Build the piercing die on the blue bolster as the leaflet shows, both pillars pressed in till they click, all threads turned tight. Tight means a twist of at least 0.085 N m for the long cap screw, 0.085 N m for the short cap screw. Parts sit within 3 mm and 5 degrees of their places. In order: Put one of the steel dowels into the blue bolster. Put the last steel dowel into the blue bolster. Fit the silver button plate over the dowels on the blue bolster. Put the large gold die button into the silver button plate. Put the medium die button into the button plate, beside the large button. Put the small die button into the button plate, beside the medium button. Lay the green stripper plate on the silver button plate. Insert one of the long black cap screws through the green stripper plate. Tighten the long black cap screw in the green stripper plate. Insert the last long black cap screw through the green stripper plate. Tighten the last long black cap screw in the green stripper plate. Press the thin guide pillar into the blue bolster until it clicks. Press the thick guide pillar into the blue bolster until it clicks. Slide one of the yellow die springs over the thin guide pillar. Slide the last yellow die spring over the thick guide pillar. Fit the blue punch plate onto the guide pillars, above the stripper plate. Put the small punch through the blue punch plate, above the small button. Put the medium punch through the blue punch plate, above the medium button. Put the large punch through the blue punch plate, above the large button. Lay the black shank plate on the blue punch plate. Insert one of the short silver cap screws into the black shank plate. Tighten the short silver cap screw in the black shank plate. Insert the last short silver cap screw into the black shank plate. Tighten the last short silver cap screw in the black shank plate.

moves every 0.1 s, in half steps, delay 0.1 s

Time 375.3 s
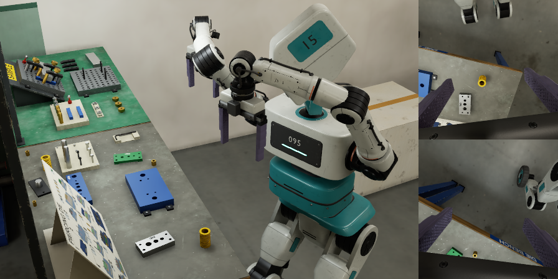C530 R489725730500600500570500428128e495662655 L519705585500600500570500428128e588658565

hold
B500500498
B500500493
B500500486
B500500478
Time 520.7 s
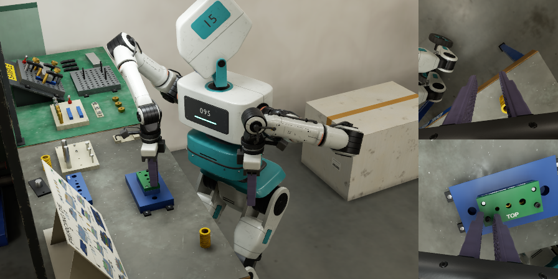C530 R446766634500600500494500600017e420665695 L526744578500600500489500401039e596701592

R500500500500384500500
R500500500500384500500
R500500500500384500500e472530497
R500500500500384500500
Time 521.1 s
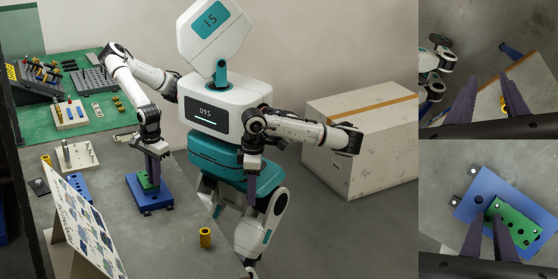C530 R446766634500600500419500559017e411674694 L526744578500600500489500401039e596701592

R500500500500384500500
R500502500502384499500
R500500500502384499500e481530496
R500500500499386498500
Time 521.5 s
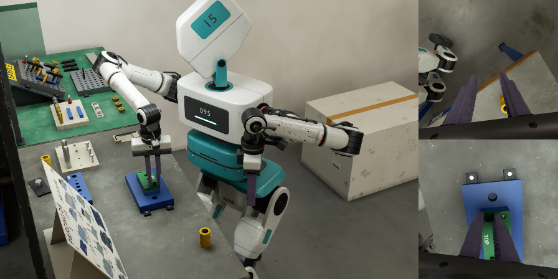C530 R446766634500600500403500476017e405681693 L526744578500600500489500401039e596701592

R502500499499384498500
R500500500500384500500e487526495
R500500500500384500500
R501500502500384500500
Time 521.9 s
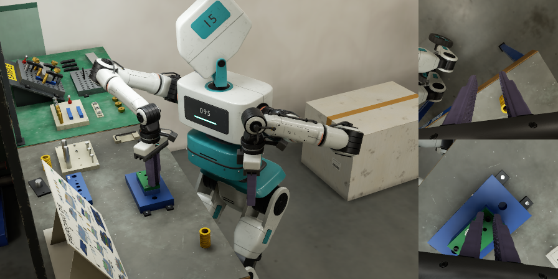C530 R446766634500600500456500410017e401687693 L526744578500600500489500401039e596701592

R500502500500384500500e491524494
R500502500501384502500
R500500500501384502500
R500500500502384499500
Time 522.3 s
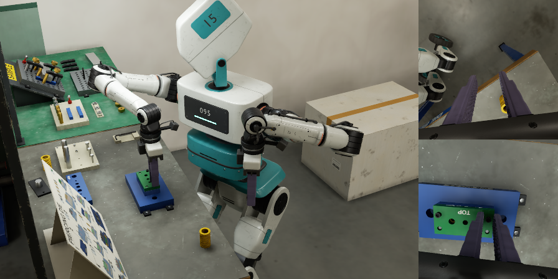C530 R446766634500600500541500409017e399693692 L526744578500600500489500401039e596701592

R500500500502384499500e495520496
R500500500500384500500
R502500499500384500500
R500500500500384500500
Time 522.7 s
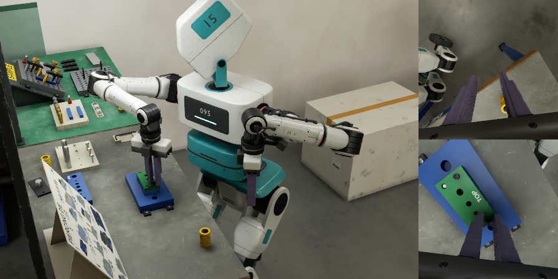C530 R447766634500600500596500473017e398698691 L526744578500600500489500401039e596702592

R500500500500384500500e498516494
R500500500500410500483
R500500500500458500500
R500500500500490500500
